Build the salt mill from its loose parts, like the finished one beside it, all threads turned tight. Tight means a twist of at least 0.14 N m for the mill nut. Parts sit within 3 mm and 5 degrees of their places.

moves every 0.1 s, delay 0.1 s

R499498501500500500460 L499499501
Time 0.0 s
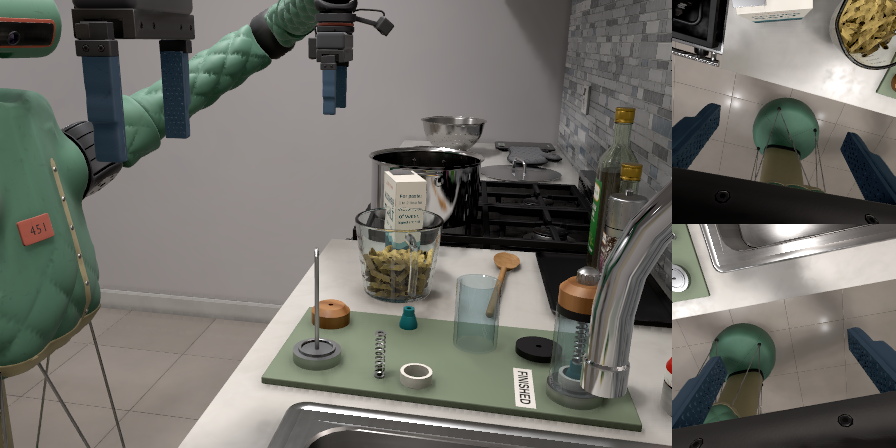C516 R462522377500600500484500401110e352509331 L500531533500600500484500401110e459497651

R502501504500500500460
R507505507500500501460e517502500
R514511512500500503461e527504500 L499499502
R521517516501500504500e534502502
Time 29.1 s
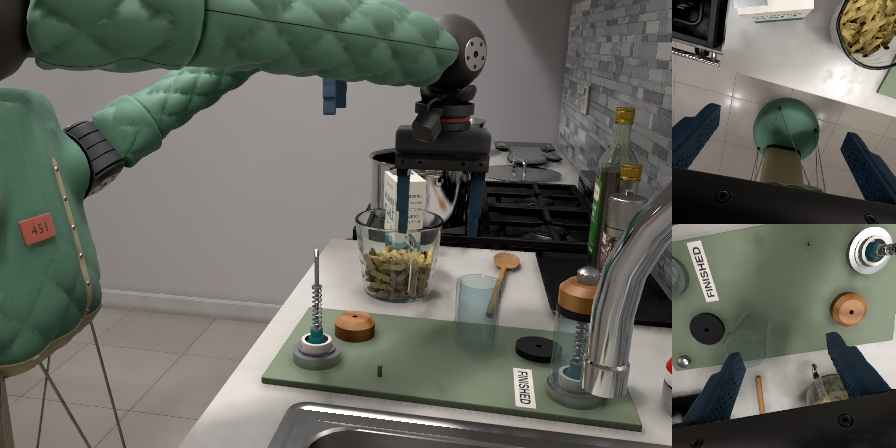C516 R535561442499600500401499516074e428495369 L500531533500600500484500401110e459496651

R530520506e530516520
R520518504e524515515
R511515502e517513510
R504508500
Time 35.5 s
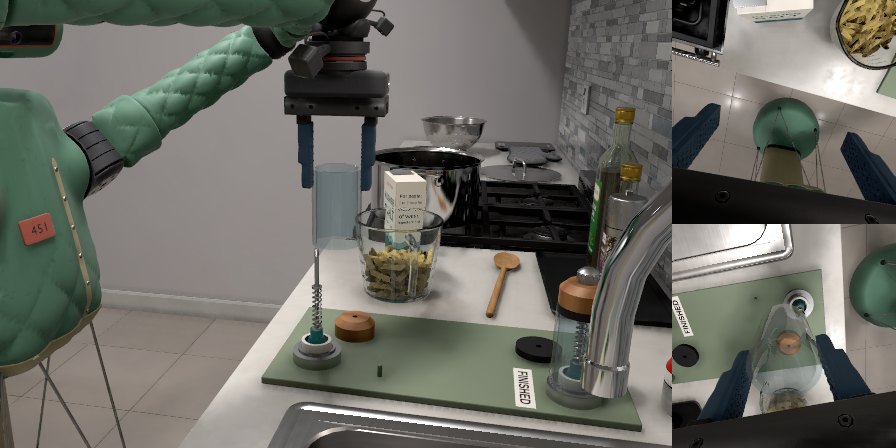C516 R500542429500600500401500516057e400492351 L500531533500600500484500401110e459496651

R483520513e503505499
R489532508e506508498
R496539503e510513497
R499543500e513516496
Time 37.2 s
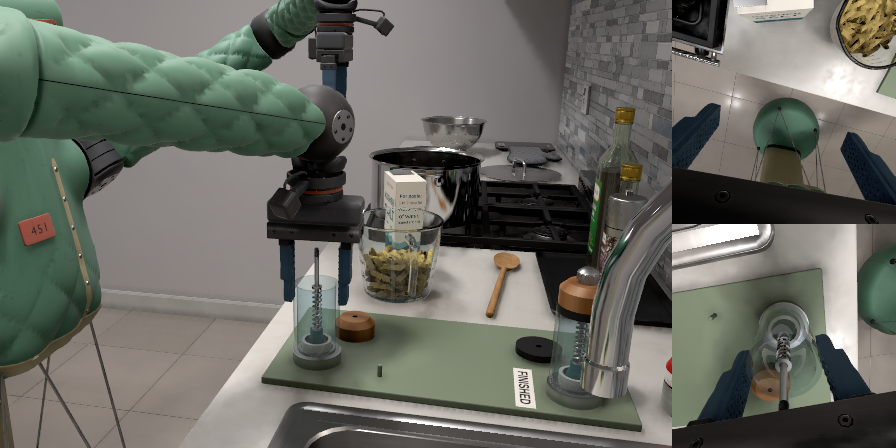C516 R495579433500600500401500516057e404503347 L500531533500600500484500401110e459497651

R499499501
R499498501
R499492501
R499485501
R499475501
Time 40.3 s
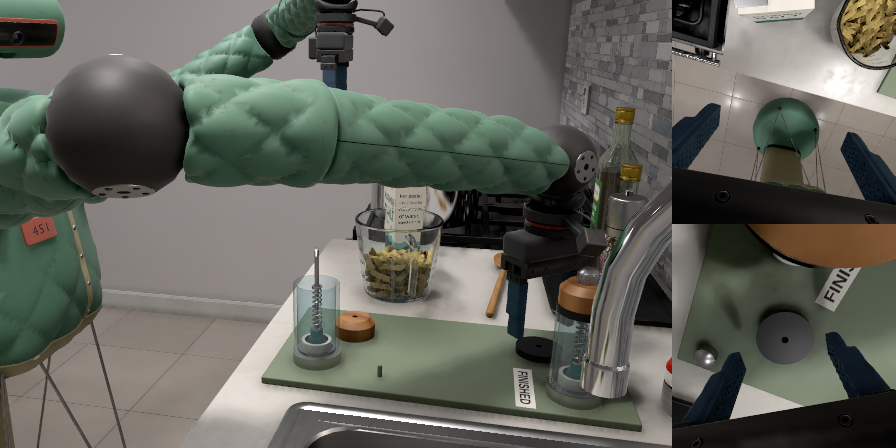C516 R567590437500600500410500456074e453518382 L500531534500600500484500401110e459496651

hold
hold
hold
R499503499
R499508499
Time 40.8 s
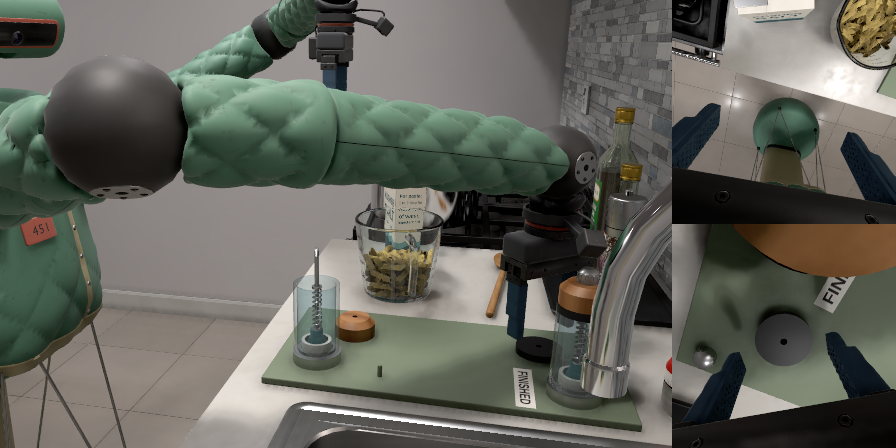C516 R567590437500600500410500456074e453518382 L500531534500600500484500401110e459496651

R499512499
R499513499
R499511500
R499507500
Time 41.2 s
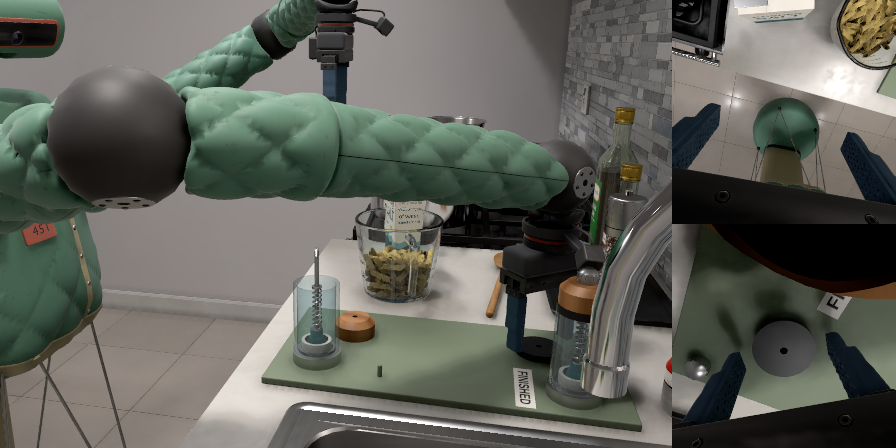C516 R567596437500600500410500456074e453520381 L500531534500600500484500401110e459496651

hold
hold
hold
R498499500500500500476
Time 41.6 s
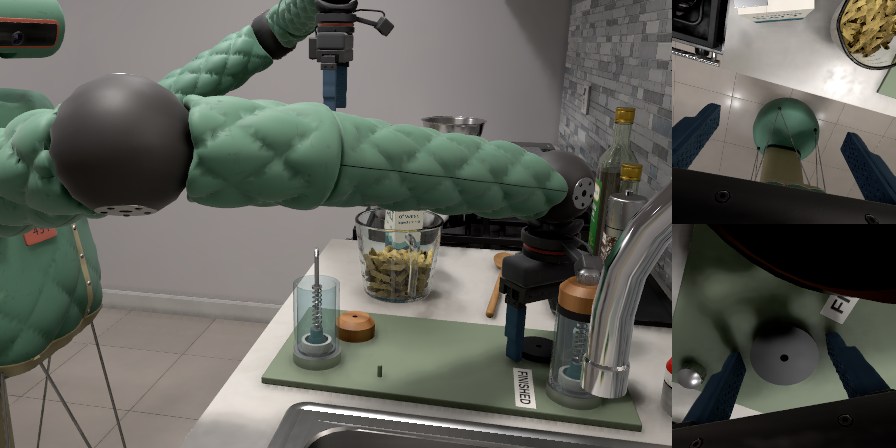C516 R567598437500600500410500456074e454521381 L500531534500600500484500401110e459496651

hold
R499499499
R499498499
hold
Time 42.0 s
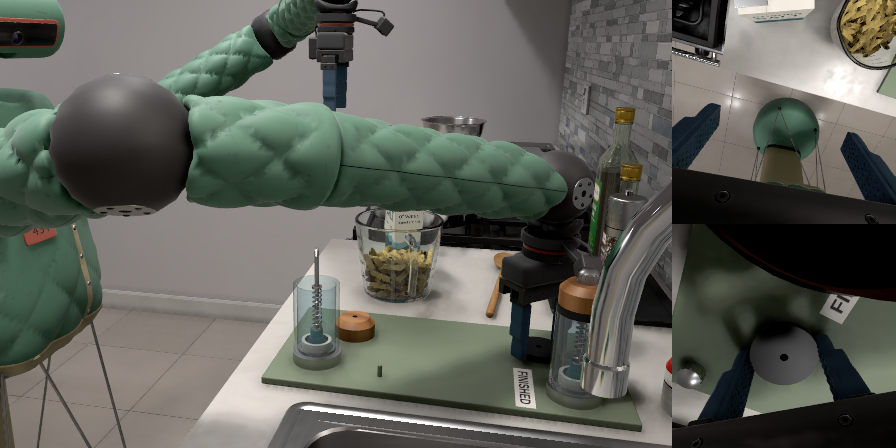C516 R567598437500600500410500456057e454521381 L500531534500600500484500401110e459496651

R499498500500500500492
R498495500
R496489499
R489482498
R478477497
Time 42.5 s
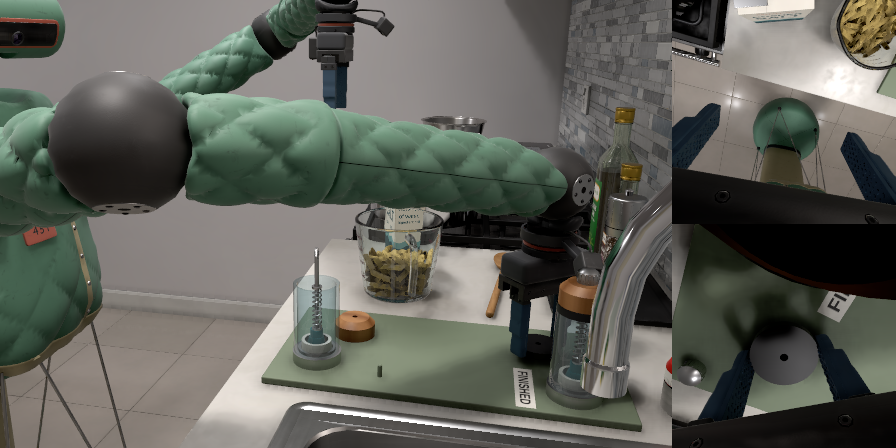C516 R566597437500600500410500456057e453520381 L500531534500600500484500401110e459496651

R467473496e483487486
R460471495e478485482
R457471494e477487481
R455471494e475488480
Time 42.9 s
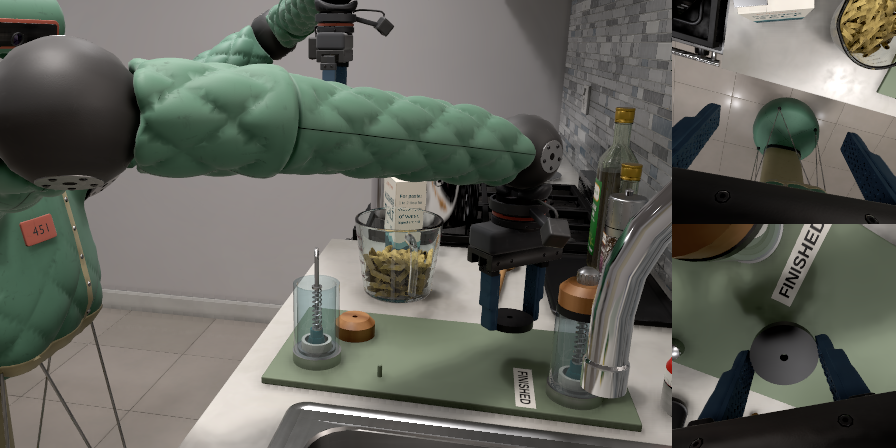C516 R554586435501600500410501456057e443513373 L500531533500600500484500401110e459497651

R455472494e475490481
R455472495e475491482
R455472495e474492482
R455474494e474493483
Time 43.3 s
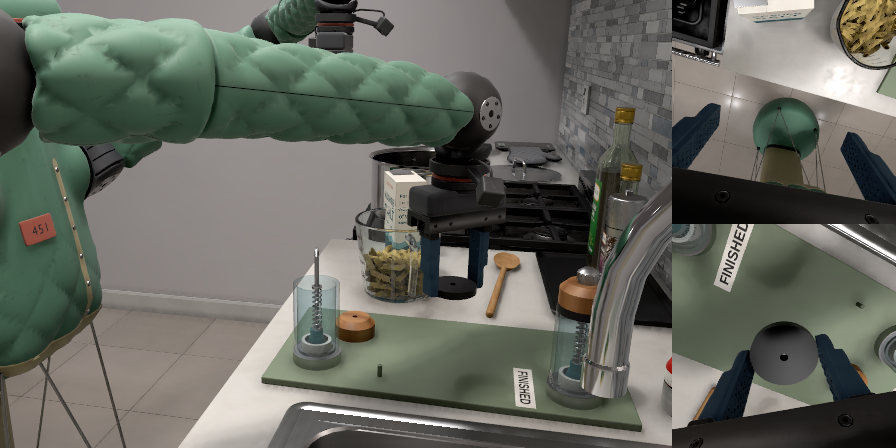C516 R534574432501600500410501456057e429506362 L500531533500600500484500401110e459497651

R454474494e473494483
R454475495e473496484
R456477495e475499485
R463482496e480500488
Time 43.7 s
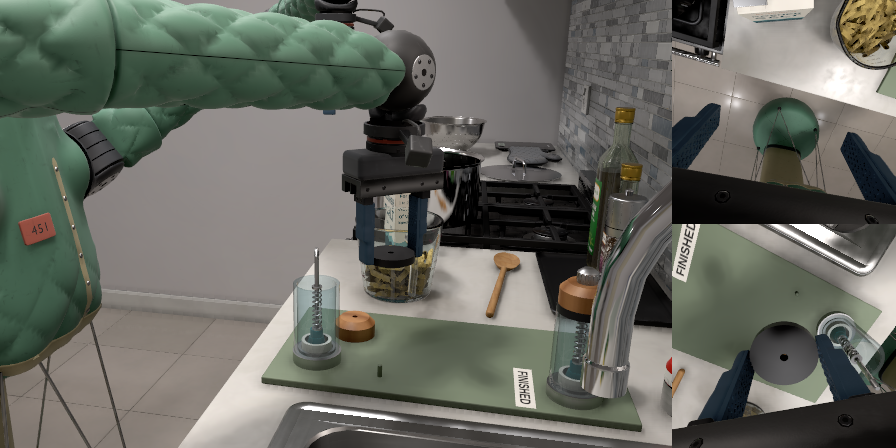C516 R515563430501600500410501456057e413502353 L500531533500600500484500401110e459496651

R471487497e485500492
R479492498e491501495
R487495499
hold
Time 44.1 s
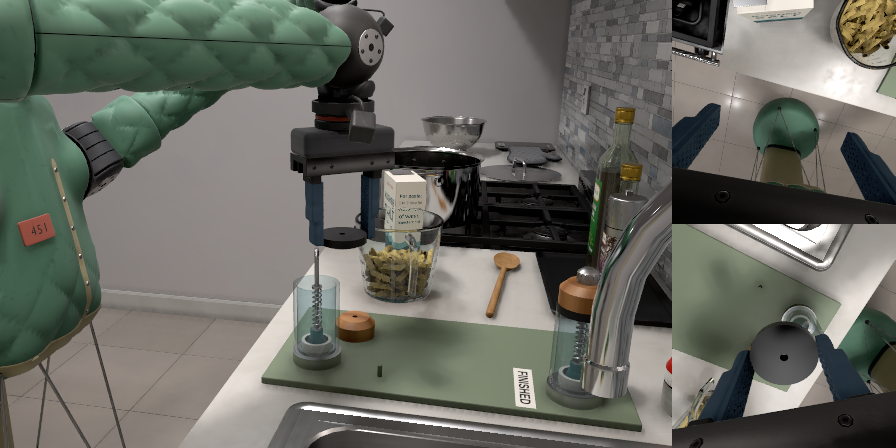C516 R502557428501600500410501456057e404502347 L500531533500600500484500401110e459497651

hold
hold
hold
hold
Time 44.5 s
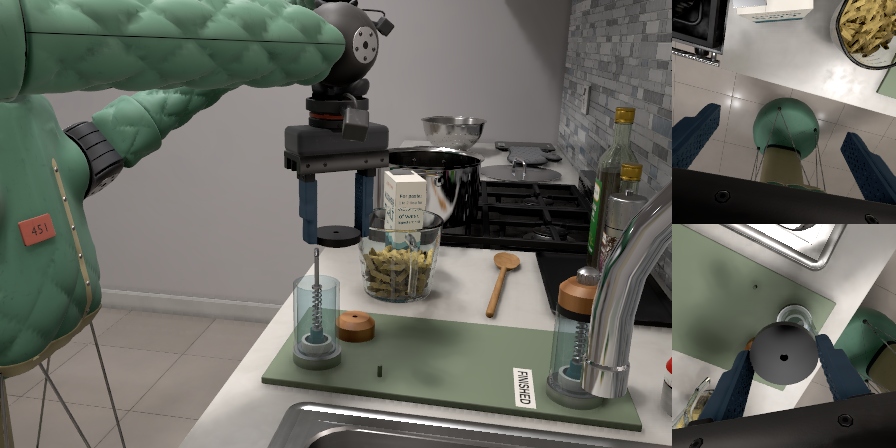C516 R501557428500600500410500456057e403502347 L500531533500600500484500401110e459497651

R499498502
hold
R499499502
hold
hold
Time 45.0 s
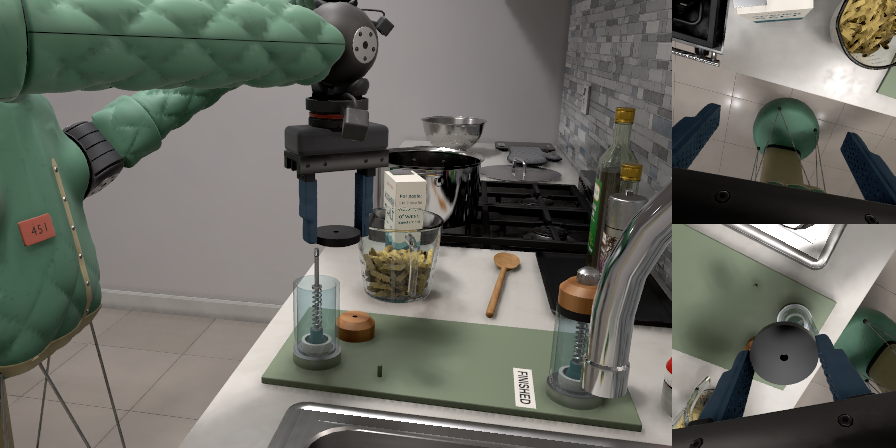C516 R501557428500600500410500456057e403502347 L500531533500600500484500401110e459497651

R494499505
R489501509
R486502511
R486504511
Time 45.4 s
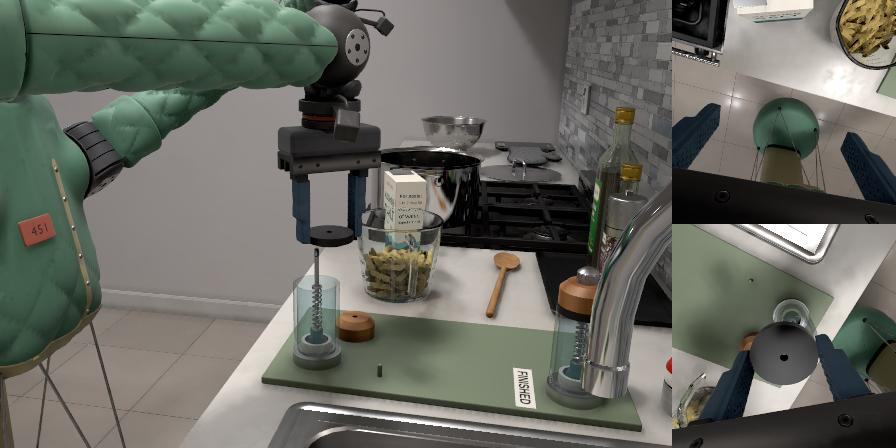C516 R498558431500600500410500456057e403502347 L500531533500600500484500401110e459497651

R491504507
R496505504
R498505502
R499505501e505500502
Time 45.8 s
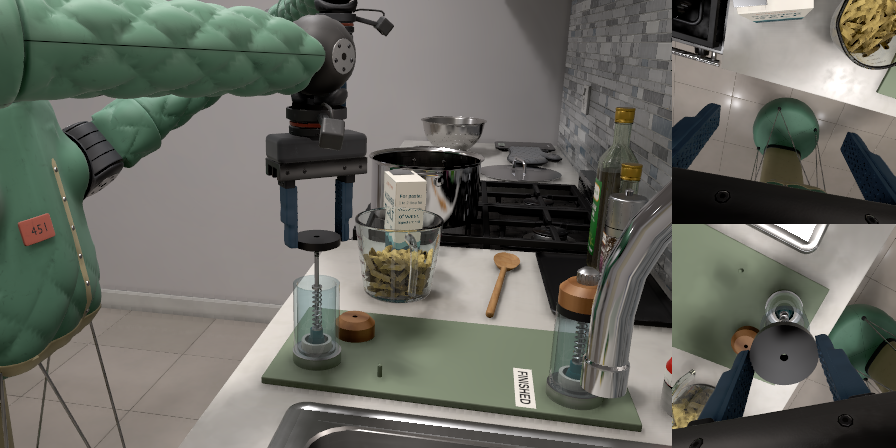C516 R495561433500600500410500456057e403503347 L500531533500600500484500401110e459497651

R499502500
hold
hold
hold
R499506501
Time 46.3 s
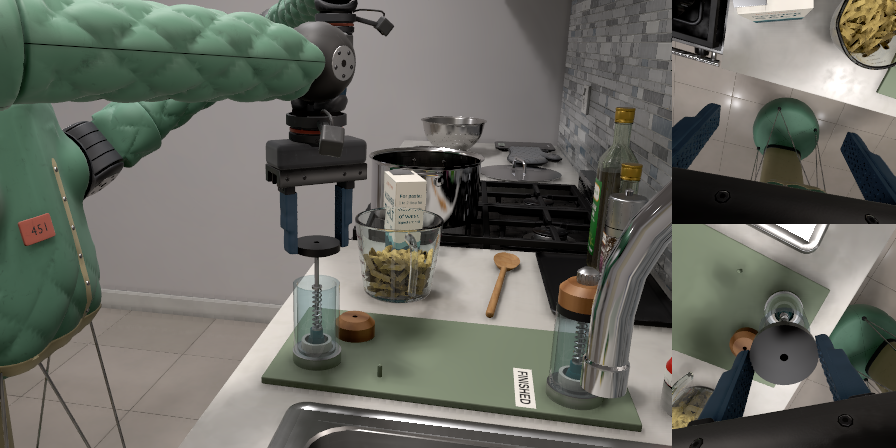C516 R495562433500600500410500456057e403503347 L500531533500600500484500401110e459497651

R499514501
R499519500
R499520500
R499516501
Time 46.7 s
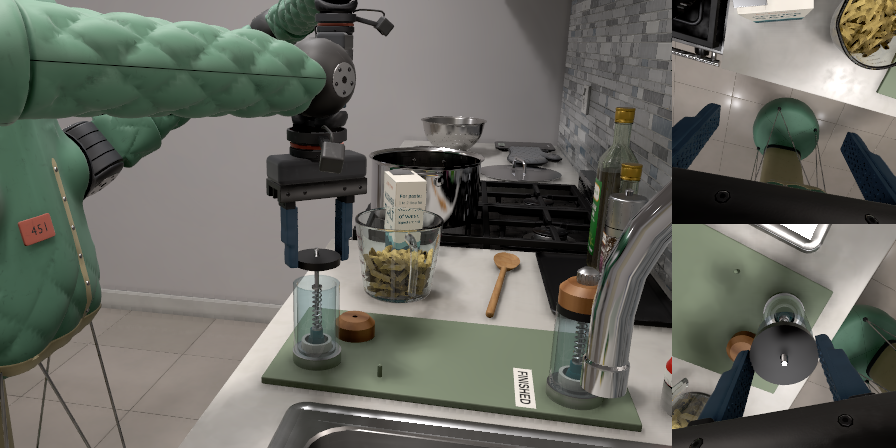C516 R495567433500600500410500456057e404505346 L500531533500600500484500401110e459497651

R498509501e506502502
R498503501
hold
hold
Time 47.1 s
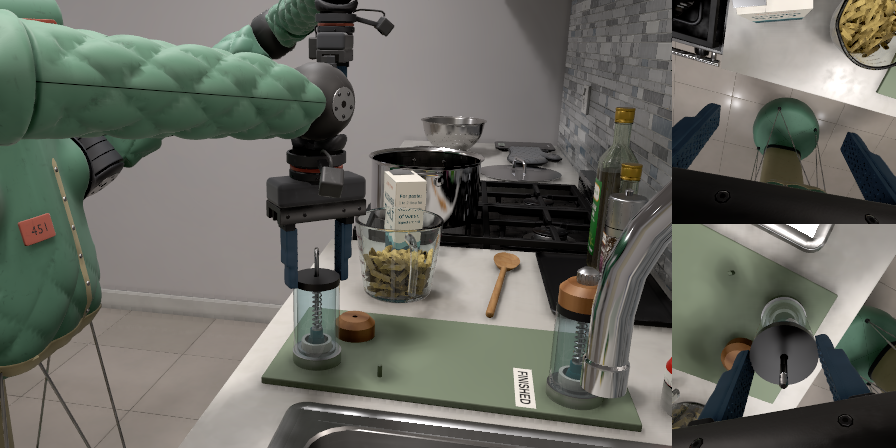C516 R495573433500600500410500456057e404506345 L500531533500600500484500401110e459497651

hold
R499499500500500500516
hold
hold
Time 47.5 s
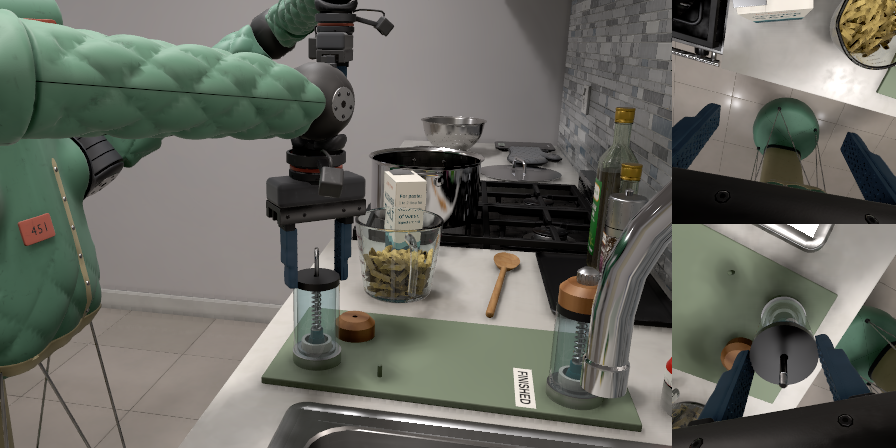C516 R495573433500600500410500456057e404506345 L500531533500600500484500401110e459497651

hold
R499497501
R499491501
R500483502500501500500
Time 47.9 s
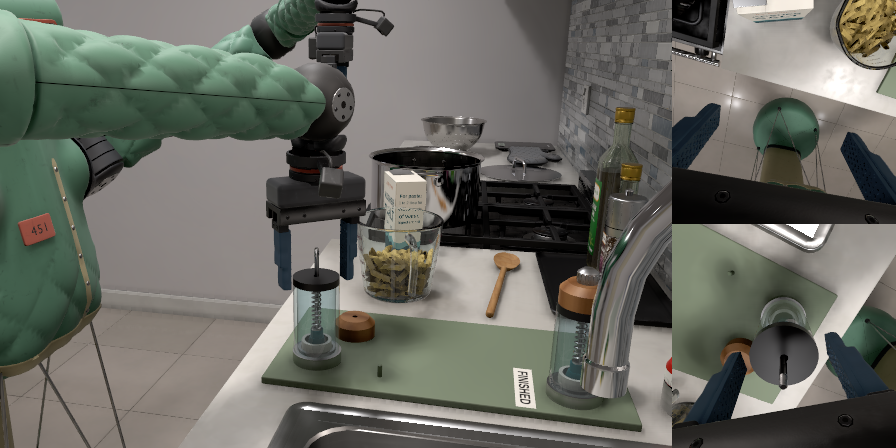C516 R495573433500600500410500456073e404506345 L500531533500600500484500401110e459497651

R501474504500503500500
R504468508500504500500e508486512
R512471520500506500500e519481521
R519481531500507500500e531482528
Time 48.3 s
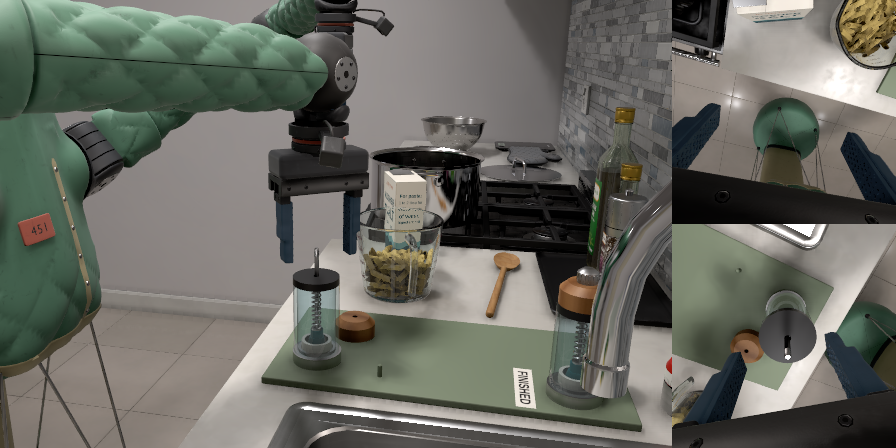C516 R496563435500600500409500460073e404502347 L500531533500600500484500401110e459497651

R521505533499507500500e536491527
R519527529499507500500e536501522
R513540520500507500500e531509515
R508545513501507499500e525513510
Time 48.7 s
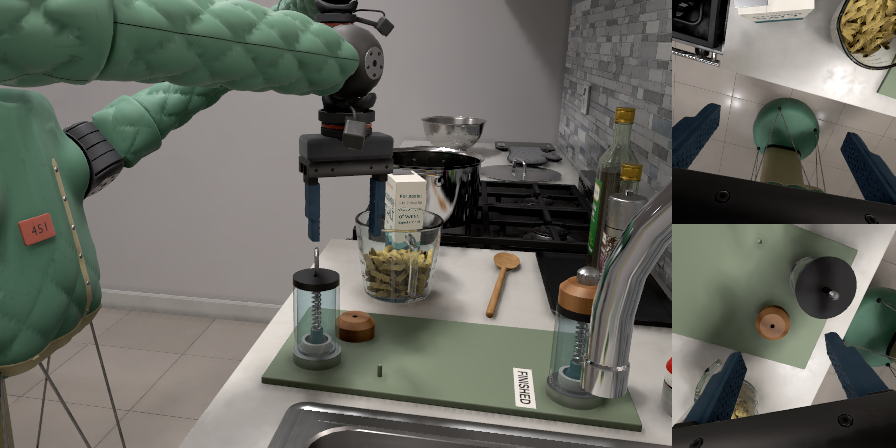C516 R505564448500600499405499470073e416497358 L500531534500600500484500401110e459497651

R504541507501506499500
R501534504500505500500
R499523502500503500500
R498515501500502499500
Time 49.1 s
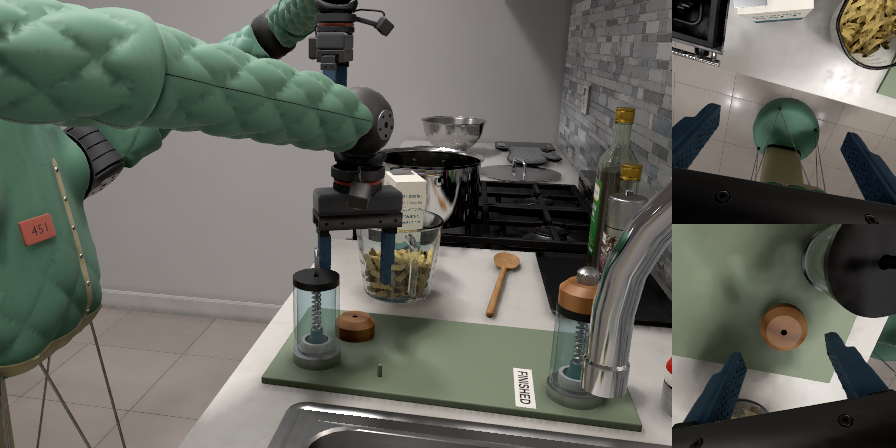C516 R508582452500600500402500479073e424502360 L500531533500600500484500401110e459497651

R499507500
hold
hold
hold
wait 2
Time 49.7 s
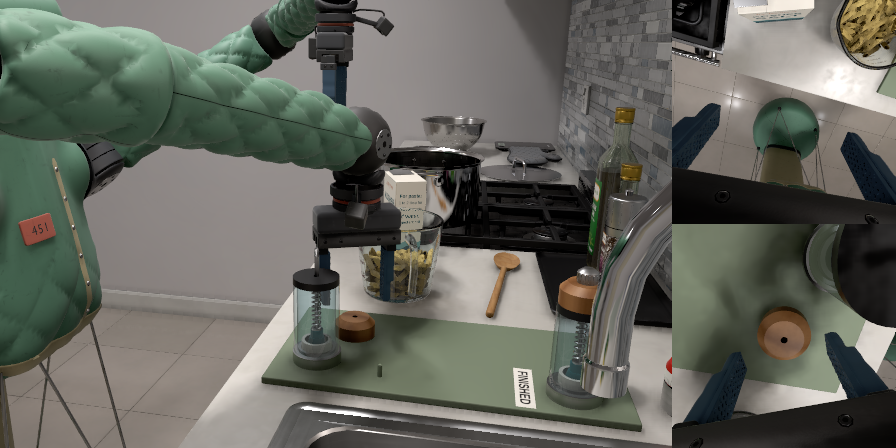C516 R507587452500600500402500481073e425504360 L500531533500600500484500401110e459497651

R499499499
hold
R499498499
hold
hold
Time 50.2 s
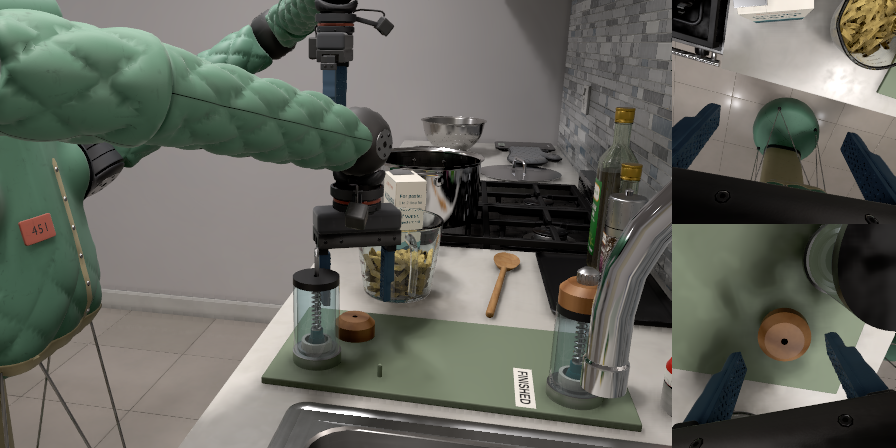C516 R508587452500600500402500481073e425504360 L500531533500600500484500401110e459497651

R499506500e507503504
R499513500e509506504
R499518500e510510502
R499520500e510511502
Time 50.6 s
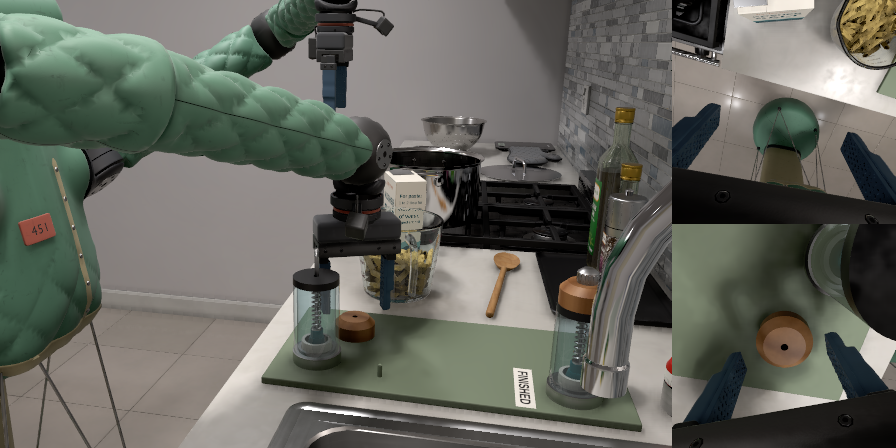C516 R508591452500600500402500481073e425504360 L500531533500600500484500401110e459497651

R499516500
R498511500
R498504500
hold
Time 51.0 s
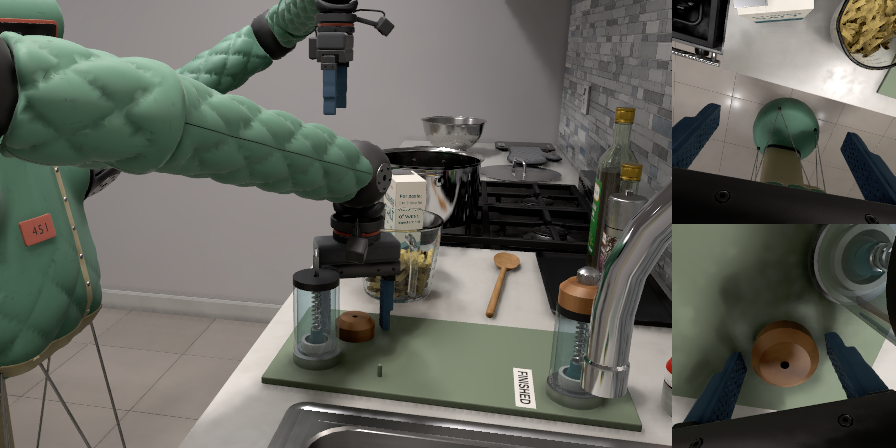C516 R507598452500600500402500481073e427507360 L500531533500600500484500401110e459497651

hold
R499499500500500500476
hold
hold
hold
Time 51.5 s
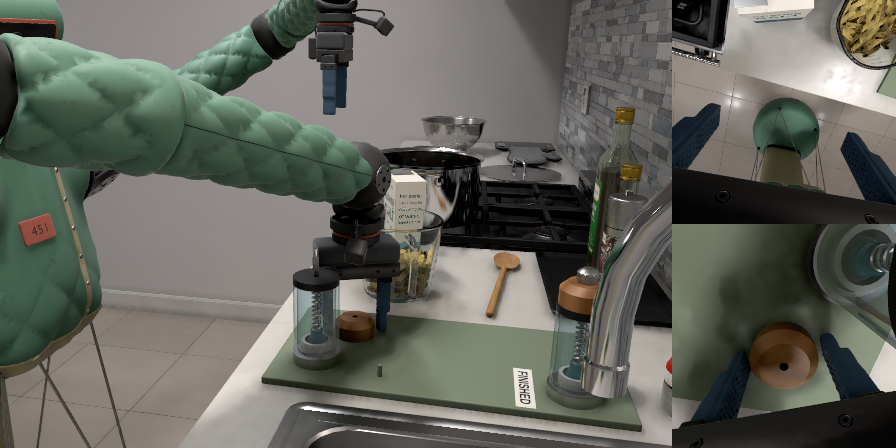C516 R507598452500600500402500481056e427508360 L500531533500600500484500401110e459497651

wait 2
R499495500500500500490
R499489500
R499480500
R499472499
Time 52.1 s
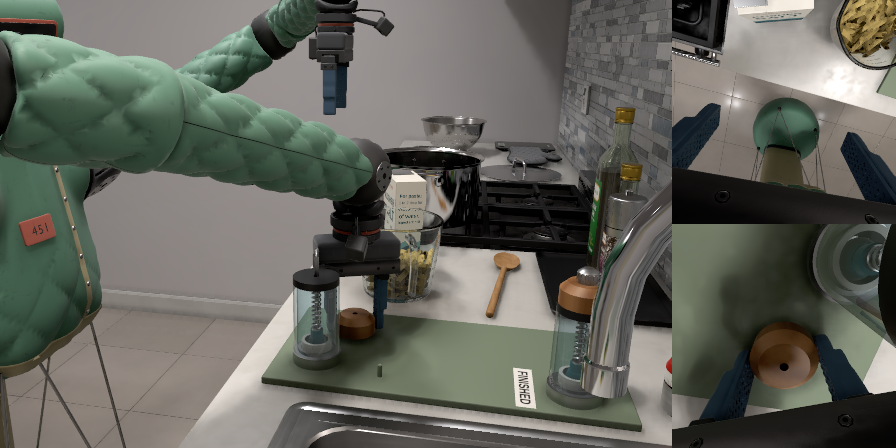C516 R508596452500600500402500481055e427507360 L500531533500600500484500401110e459497651

R498463498e496489503
R498455496e493485503
R498453493e491487501
R497453489e489489499
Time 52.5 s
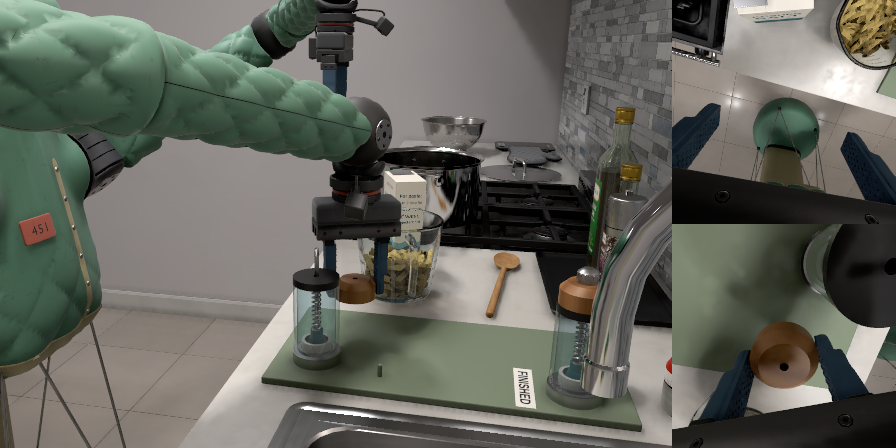C516 R507584451500600500402500481055e422501360 L500531533500600500484500401110e459496651

R496456483e487492496
R494461476e485496492
R493468472e484500489
R493480472e486504489
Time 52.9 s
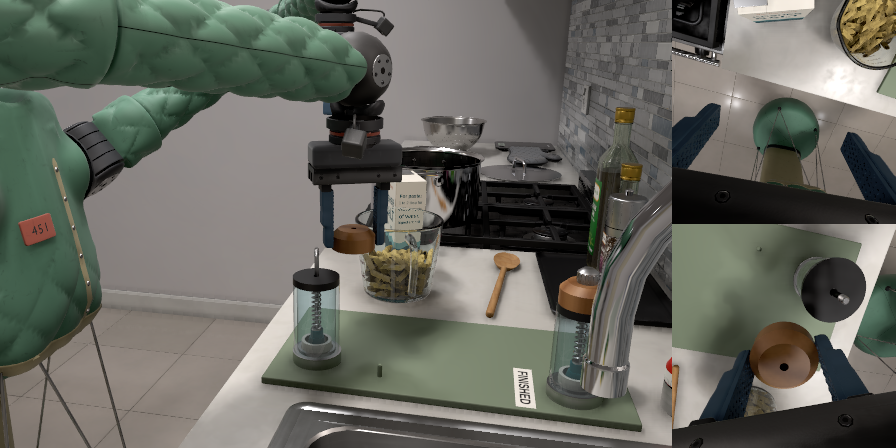C516 R506562443500600500402500481055e414497356 L500531533500600500484500401110e459497651

R494490475e490506491
R495496482e495506493
R497498491e501504498
R499498497e504502501
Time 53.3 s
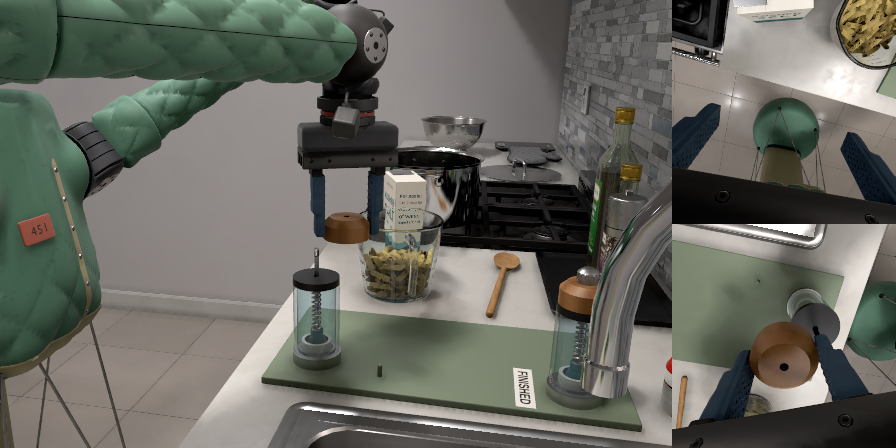C516 R504557433500600500402500481055e407498351 L500531533500600500484500401110e459497651

R499498500
hold
hold
hold
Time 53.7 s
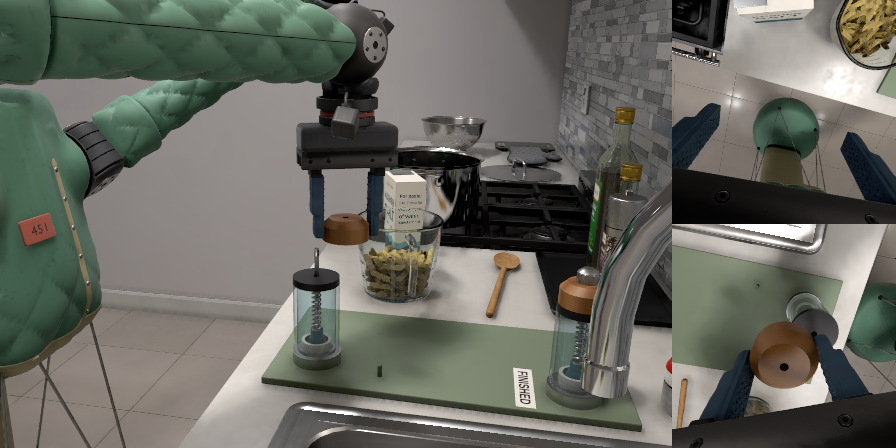C516 R503557432500600500402500481055e406498351 L500531533500600500484500401110e459497651

R493499502
R486501503
R481502503
R479504504
